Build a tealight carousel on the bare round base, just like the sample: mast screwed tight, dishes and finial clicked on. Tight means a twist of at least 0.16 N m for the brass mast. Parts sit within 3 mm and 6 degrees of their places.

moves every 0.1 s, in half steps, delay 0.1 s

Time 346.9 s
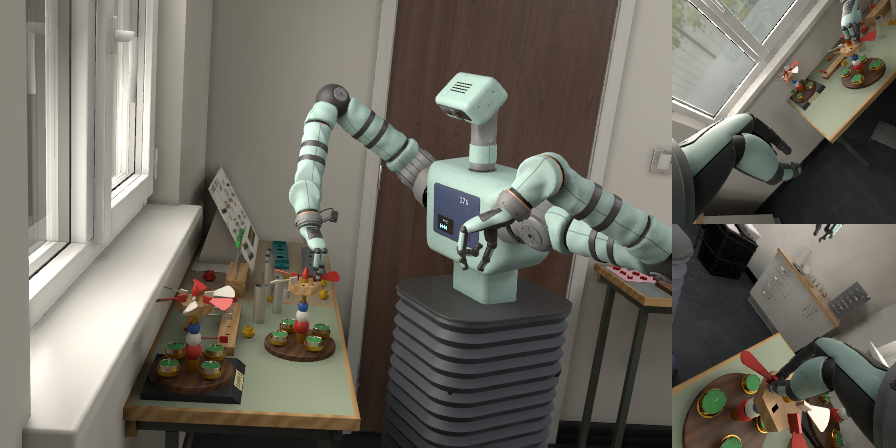C514 R500629645502600495527495404000t513533605i514546606m505538554e501531715 L571589556499600500600501502007t513475605i513446606m505463562e660577555

R504498497500526500500
R503496495500530502500
R503498495500532502500
R503498493500532500500
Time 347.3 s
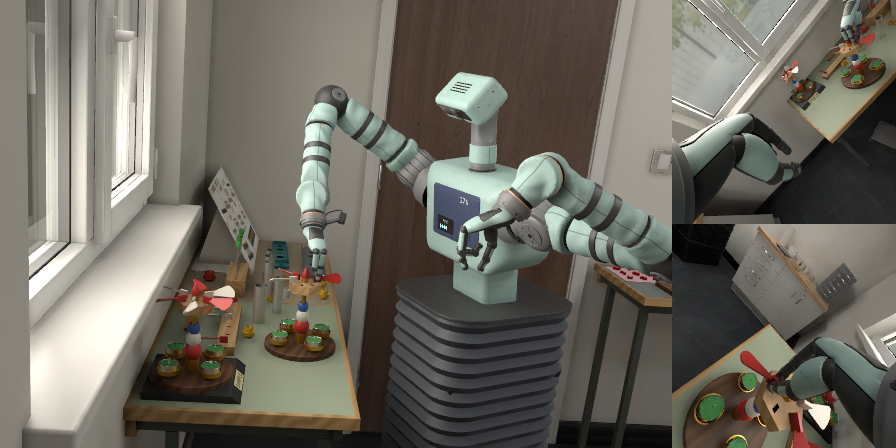C514 R500629644501600496508496400000t513533605i514546606m505538554e500532718 L571589556499600500600501502007t513475605i513446606m505463562e660577555

R501498494498534500500
R501498496498534500500
R499496496500534500500
R499496494500534500500
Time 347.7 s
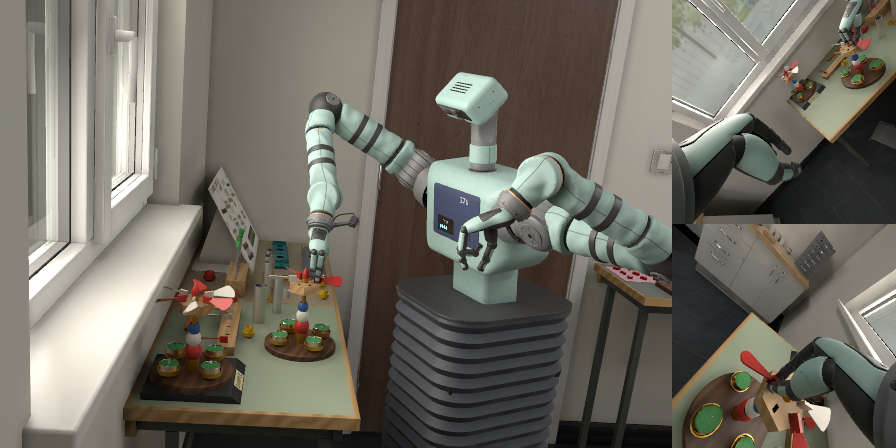C514 R501630642500600495482495402000t513533605i514546606m505538554e496538722 L571589556499600500600501502007t513475605i513446606m505463562e660577555

R501496494498534500500
R499498494498534500500
R499498494500534502500
R499498496500532502500
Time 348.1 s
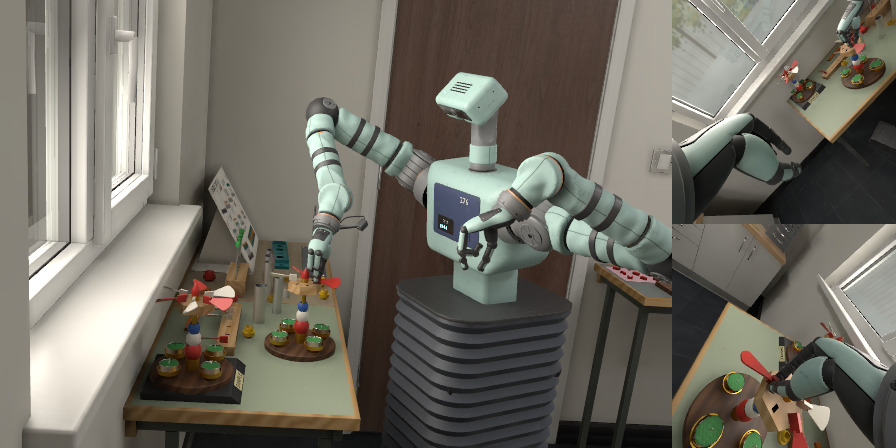C514 R500629641499600495460495408000t513533605i514546606m505538554e495541721 L571589556499600500600501502007t513475605i513446606m505463562e660577555

R497498496500532500500
R497496496500530500500
R497496496500524500500
R498498498498518500500
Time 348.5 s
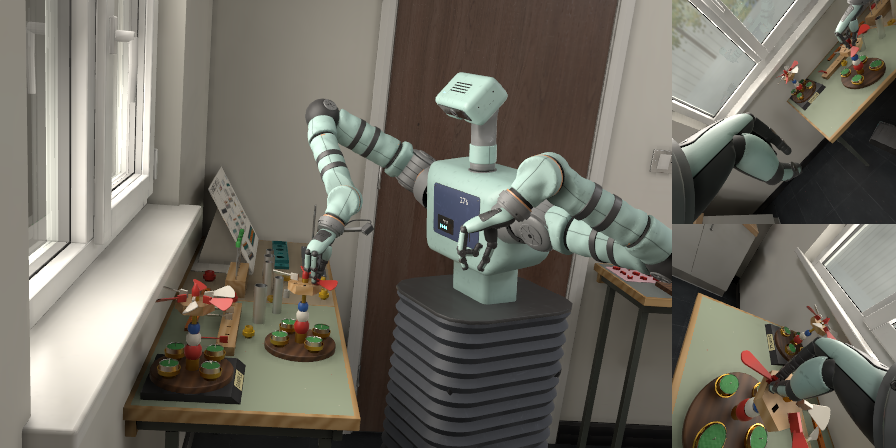C514 R500629639498600496436496423000t513533605i514546606m505538554e495541715 L571589556499600500600501502007t513475605i513446606m505463562e660577555

R500498500498512502500
R500498502500506502500
R500496502500502500500
hold
